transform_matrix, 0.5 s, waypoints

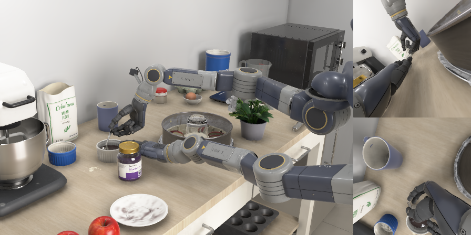R 677 -524 68, 83 31 -47, -32 -42 -85, 16, tips 15 31 124, 24 62 125, 7 62 125, -10 41 65, -22 39 58. L 581 -392 -16, 39 -29 -88, -65 59 -48, 28, tips 55 -104 74, 26 -141 100, 4 -153 102, -18 -145 98, -40 -123 85. Camera 640 869 660, -12 -92 -37, -99 12 2
right matrix: 0.462 -0.321 0.827 0.677 -0.853 -0.417 0.315 -0.524 0.243 -0.850 -0.467 0.068; gripper: 0.016; thumb: 0.015 0.031 0.124; index: 0.024 0.062 0.125; middle: 0.007 0.062 0.125; ring: -0.010 0.041 0.065; little: -0.022 0.039 0.058
left matrix: -0.652 -0.652 0.386 0.581 -0.757 0.586 -0.289 -0.392 -0.038 -0.480 -0.876 -0.016; gripper: 0.028; thumb: 0.055 -0.104 0.074; index: 0.026 -0.141 0.100; middle: 0.004 -0.153 0.102; ring: -0.018 -0.145 0.098; little: -0.040 -0.123 0.085

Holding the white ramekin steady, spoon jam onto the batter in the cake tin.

right matrix: 0.136 -0.364 0.921 0.676 -0.932 -0.362 -0.005 -0.523 0.336 -0.858 -0.389 0.067; ring: -0.010 0.040 0.066; little: -0.022 0.039 0.059
left matrix: -0.652 -0.659 0.375 0.580 -0.757 0.590 -0.280 -0.390 -0.037 -0.466 -0.884 -0.020; gripper: 0.025; thumb: 0.056 -0.104 0.074; index: 0.027 -0.143 0.097; middle: 0.005 -0.148 0.108; ring: -0.018 -0.143 0.100; little: -0.040 -0.123 0.084
